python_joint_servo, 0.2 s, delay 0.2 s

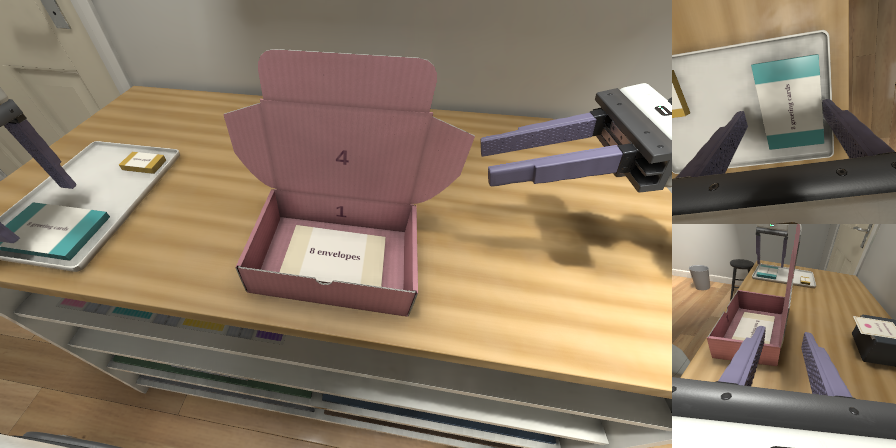R joints 71 58 -62 90 -37 68 -68, 488 -126 155, -1 94 -34, 100 1 0, 50. L joints 129 84 -119 94 -86 98 -80, 396 520 55, 2 0 -100, -100 -1 -2, 103. Torso joints 214. Base. Head 10 48. Camera 148 14 381, 66 12 -74, 17 -98 0
right.servo_j([1.242, 1.006, -1.088, 1.572, -0.651, 1.195, -1.189])
right.gripper.move(0.050)
left.servo_j([2.260, 1.465, -2.085, 1.636, -1.494, 1.716, -1.404])
left.gripper.move(0.103)
torso.move(0.214)
base.move(0.000, 0.000, 0.000)
head.move(0.174, 0.836)

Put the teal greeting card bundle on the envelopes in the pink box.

left.servo_j([2.211, 1.479, -2.095, 1.639, -1.519, 1.593, -1.408])
head.move(0.172, 0.833)
